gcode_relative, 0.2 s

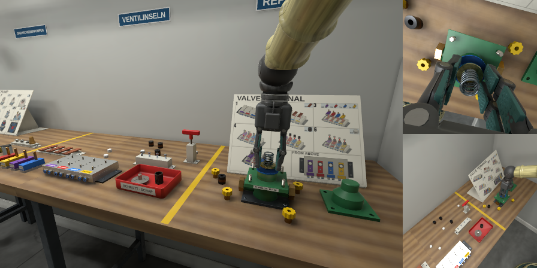R 823 -141 115, 0 1 -100, 17 -98 -1, 37. Base. Camera 308 -229 321, 84 48 -26, 49 -87 -1

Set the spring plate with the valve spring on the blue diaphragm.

G91 G1 X-0.2 Y0.0 Z-5.3 A0.0 B0.0 C0.0 S29.6
